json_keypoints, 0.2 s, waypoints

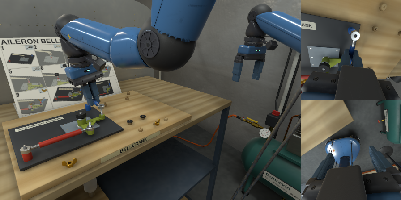R 417 -195 132, 0 0 -100, 0 -100 0, 94. L 480 392 83, 7 -17 -98, 36 -92 19, 11. Camera -108 415 308, 87 -33 -37, -35 -94 2
{"right": {"points": [417.3, -195.4, 251.6, 417.4, -138.3, 131.6, 417.3, -252.3, 131.5]}, "left": {"points": [471.3, 413.0, 200.8, 485.1, 377.9, 85.8, 474.0, 406.6, 80.0]}}

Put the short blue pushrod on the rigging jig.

{"right": {"points": [417.4, -195.2, 251.6, 417.5, -138.1, 131.6, 417.3, -252.1, 131.6]}, "left": {"points": [471.1, 413.3, 197.5, 483.0, 383.4, 81.5, 475.8, 401.9, 77.7]}}
